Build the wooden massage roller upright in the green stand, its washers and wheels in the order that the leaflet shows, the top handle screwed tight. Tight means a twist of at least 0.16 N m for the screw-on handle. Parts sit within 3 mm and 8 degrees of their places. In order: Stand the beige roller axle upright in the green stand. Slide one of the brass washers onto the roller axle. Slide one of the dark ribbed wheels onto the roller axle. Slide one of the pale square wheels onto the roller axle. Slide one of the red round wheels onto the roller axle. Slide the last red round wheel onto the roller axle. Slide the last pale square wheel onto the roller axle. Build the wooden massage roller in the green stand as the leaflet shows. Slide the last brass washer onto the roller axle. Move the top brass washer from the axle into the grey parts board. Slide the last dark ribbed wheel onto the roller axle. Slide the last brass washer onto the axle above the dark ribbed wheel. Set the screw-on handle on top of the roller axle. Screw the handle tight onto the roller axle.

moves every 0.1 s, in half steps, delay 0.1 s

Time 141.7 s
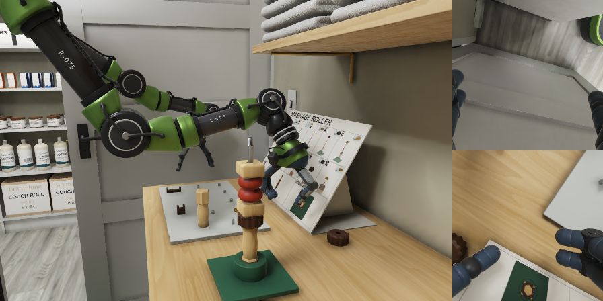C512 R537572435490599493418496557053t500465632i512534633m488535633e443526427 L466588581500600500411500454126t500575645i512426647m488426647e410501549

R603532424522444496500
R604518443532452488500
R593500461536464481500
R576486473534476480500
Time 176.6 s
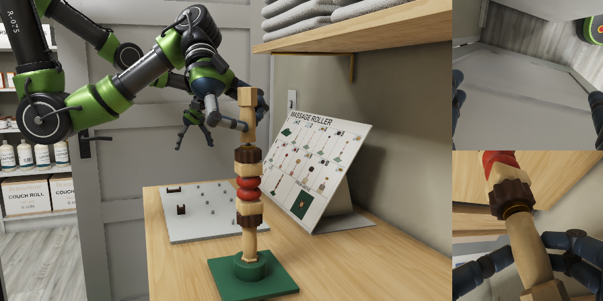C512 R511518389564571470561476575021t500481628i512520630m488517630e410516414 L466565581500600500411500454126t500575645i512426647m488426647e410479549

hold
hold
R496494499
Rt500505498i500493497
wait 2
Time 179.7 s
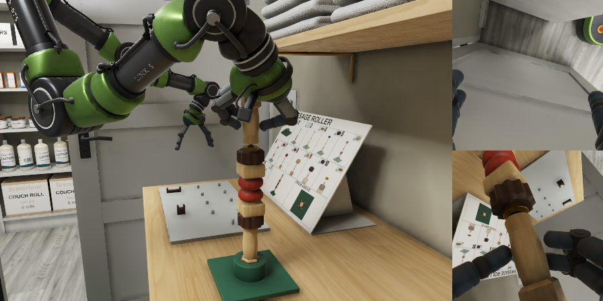C512 R510518391493570571404476514028t500477629i512523631m488521629e429509394 L466565581500600500411500454126t500575645i512426647m488426647e411478549

hold
R496498499500504500500t500505500i500495499m500496501
R496498499500510500500
R496498499500516500500t500499500i500495500m500501501
R496498501500528500500t500501500i500499500m500499500
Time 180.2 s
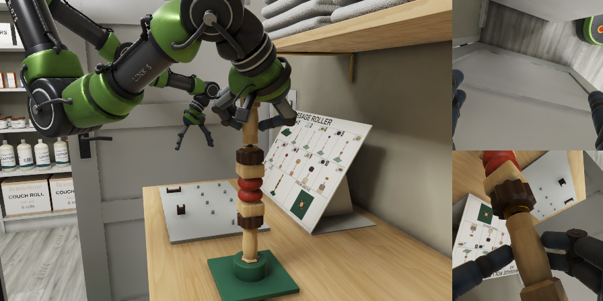C512 R510518390495570571404476517024t500479630i512520631m488520631e428509394 L466565581500600500411500454126t500575645i512426647m488426647e410478549

R496498501499564502500t500504498i500499499m500498499
R495500503499602502500t500507496i500498498m500495498
R495500503500628500500t500506497
R493498502498636499500t500505498i500496499
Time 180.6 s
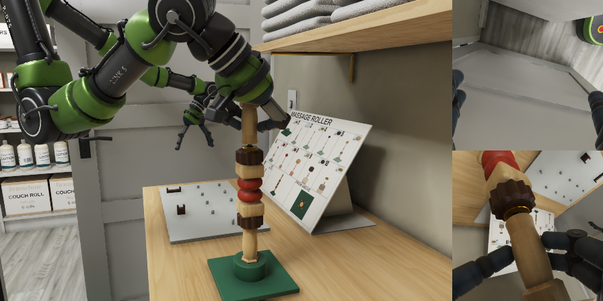C512 R511519390523571567420475555022t500481628i512520630m488519630e419513400 L466565580500600500411500454126t500575645i512426647m488426647e410478549

R495496503498638499500t500505498i500495498
R498496501498640499500i500494498m500496498
R500498500499640498500
R501496498499638498500
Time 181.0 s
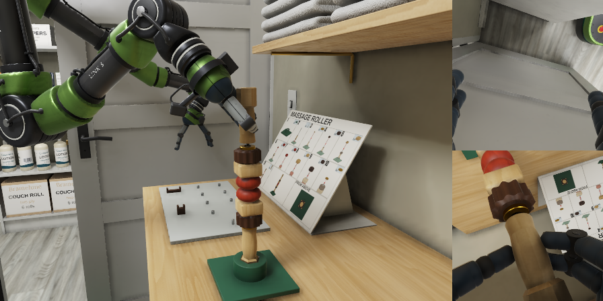C512 R511519390564571527487475596021t500481628i512520630m488519630e402516412 L465565581500600500411500454126t500575645i512426647m488426647e411478549

R499496498499628498500
R498496499498610499500
R498496501498572499500
hold
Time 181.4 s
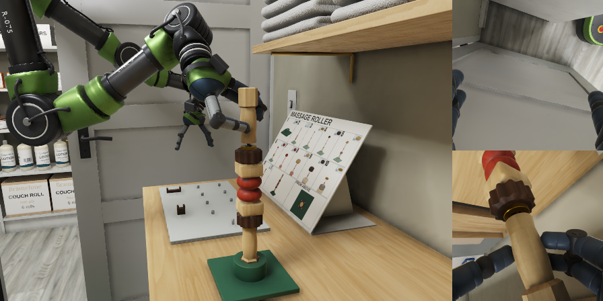C512 R511518388567570477554475580021t500481628i512520630m488519630e406516414 L466565581500600500411500454126t500575645i512426647m488426647e411478549

hold
hold
hold
hold
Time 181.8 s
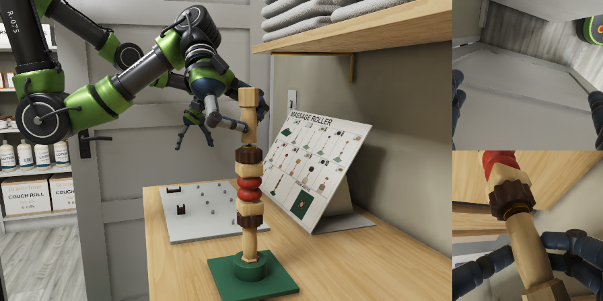C512 R511518388565570471561476575022t500481628i512520630m488519630e409516414 L466565581500600500411500454126t500575645i512426647m488426647e410479549

hold
R499494502
hold
hold
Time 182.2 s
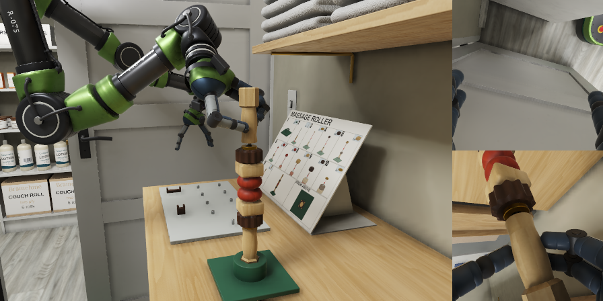C512 R511518389564571471561476575022t500481629i512520630m488519630e410516414 L466565581500600500411500454126t500575645i512426647m488426647e410478549

hold
R496494501500494500500t500504498i500496499m500497499
R496496501500482500500t500501500i500499500m500499500
R496496499500446500500t500499500i500501500m500501500
R496498499502410501500t500498500i500502500m500502500
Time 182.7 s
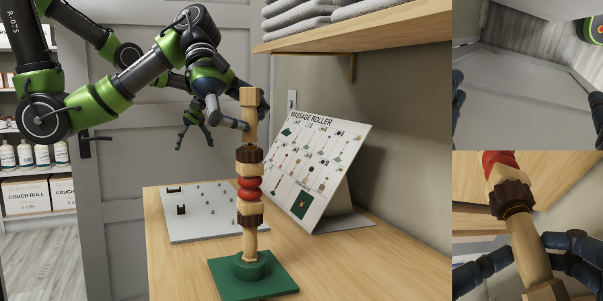C512 R512518389565571473558476578022t500480629i512520630m488519631e409516414 L466565581500600500411500454126t500575645i512426647m488426647e410479549

R494500498502382501500t500498500m500503500
R494498500501368498500
R494498498501364496500
R497496497499362496500
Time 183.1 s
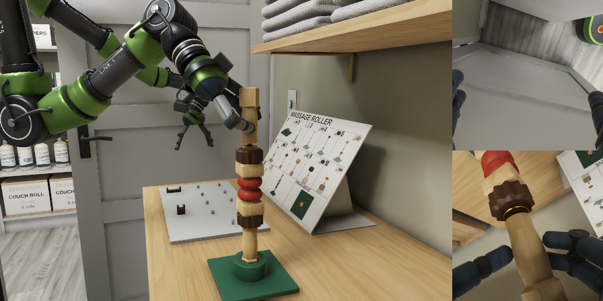C512 R512518390567572517502475597027t500478629i512522631m488521631e401516413 L465565581500600500411500454126t500575645i512426647m488426647e410478549

R499496496499362496500
R499496496499362496500m500500499
R497496495501362496500
R495494495501368496500
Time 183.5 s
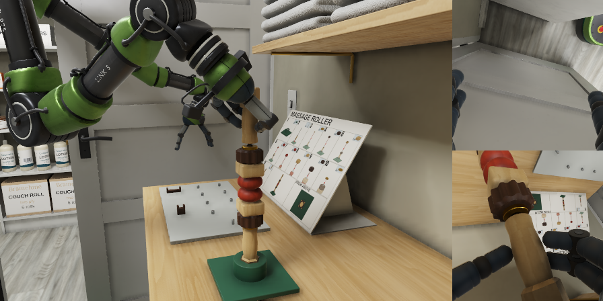C512 R511518391533571562430475567027t500478629i512522630m488522630e413515405 L466565581500600500411500454126t500575645i512426647m488426647e411478549

R495492496501408496500
R496494499501452498500
hold
hold
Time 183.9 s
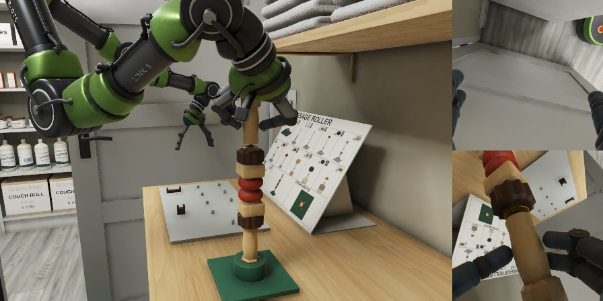C512 R510518390493571571404476515027t500478629i512522630m488522630e428509394 L466565580500600500411500454126t500575645i512426647m488426647e410478549

hold
R496498499
hold
hold
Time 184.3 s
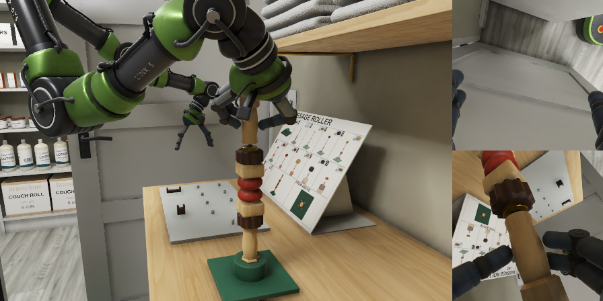C512 R510518391492571570404476514027t500478629i512522630m488522630e429509394 L465565581500600500411500454126t500575645i512426647m488426647e410479549

R496500499
hold
hold
hold
R496498501500504500500t500503501i500496500m500497501
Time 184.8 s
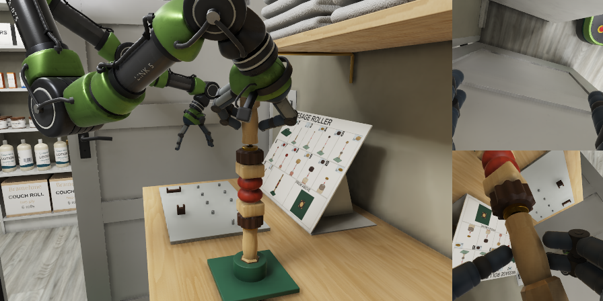C512 R510518390492571570404476514027t500478629i512522630m488522630e429509394 L466565581500600500411500454126t500575645i512426647m488426647e410478549

R498500501500510500500t500504501i500495500m500496501
R498500501500518500500t500499500i500495500m500499500
R496500501500528500500t500501499i500499500m500499499
R496500501500562500500t500505497i500499499m500498498
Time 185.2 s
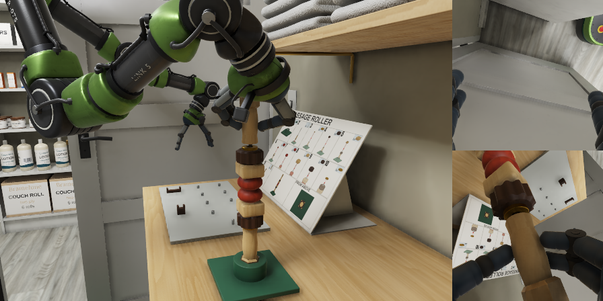C512 R510518390496571571405476519024t500479630i512519631m488521631e427509395 L466565581500600500411500454126t500575645i512426647m488426647e410478549

R495500503500600500500t500508496i500498498m500496498
R495498503500628500500t500507497
R495496503500638500500i500496499
R495496503498640499500i500495499m500495499
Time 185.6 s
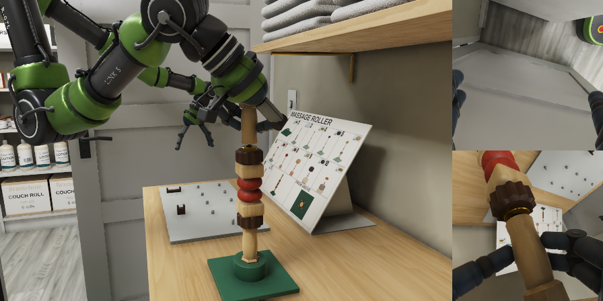C512 R511519390530571564426475562022t500481628i512520630m488520630e414514404 L466565580500600500411500454126t500575645i512426647m488426647e410478549

R498496501499640498500i500494498
R498496499497640497500t500506498m500495498
R501496498499638498500i500495498
R501496498498628499500
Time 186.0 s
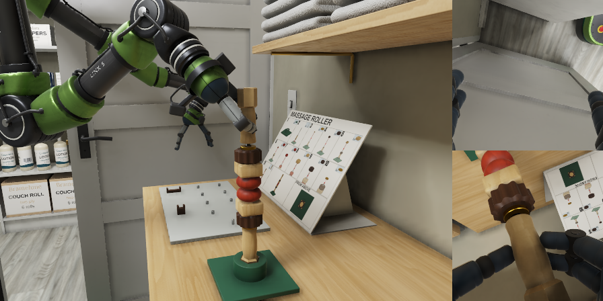C512 R511519390567571521497475597022t500480629i512519630m488520630e400517413 L465565581500600500411500454126t500575645i512426647m488426647e411478549

R500496500498610499500
R498496501498572499500
hold
hold
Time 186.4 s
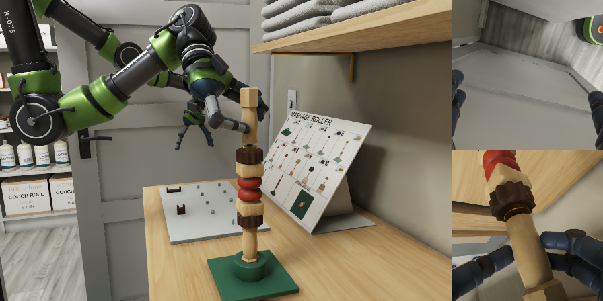C512 R511519388566570474557475578022t500480629i512519630m488520630e408516414 L466565581500600500411500454126t500575645i512426647m488426647e411478549

hold
hold
hold
hold
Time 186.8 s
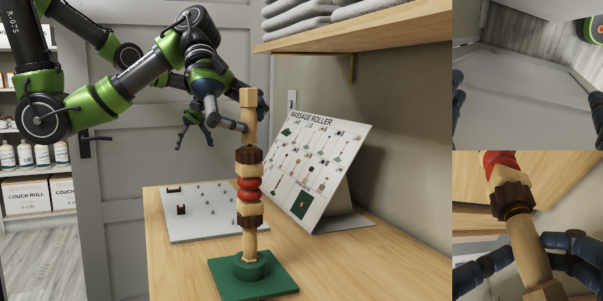C512 R511519388564571471561476575022t500480629i512519630m488519630e409516414 L466565581500600500411500454126t500575645i512426647m488426647e410479549

R499496502
R499494502
hold
hold
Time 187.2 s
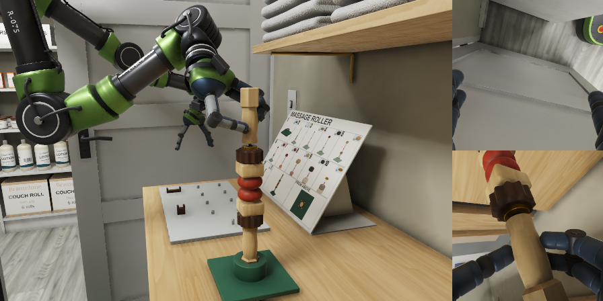C512 R511518389564571471561476575022t500480629i512519630m488519630e410516414 L466565581500600500411500454126t500575645i512426647m488426647e410478549

hold
R496496501500494500500t500505498i500496499m500497499
R496496501500482500500t500502499i500499499m500499499
R496496501500446500500t500499500i500501500m500501500
R496498501502410501500t500498500i500502500m500502500
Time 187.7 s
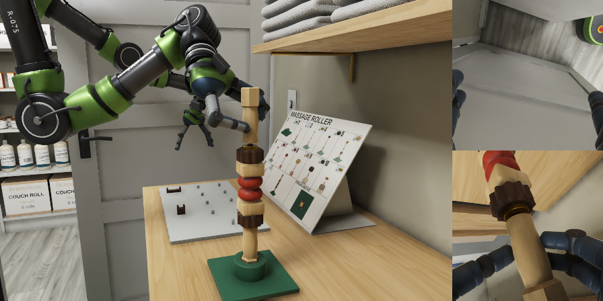C512 R512518389565571473558476578023t500480629i512520631m488520631e409516414 L466565581500600500411500454126t500575645i512426647m488426647e410479549

R494498500502382501500t500497500i500502500m500503500
R494498500502368499500
R496498499501364496500
R499498498499362496500
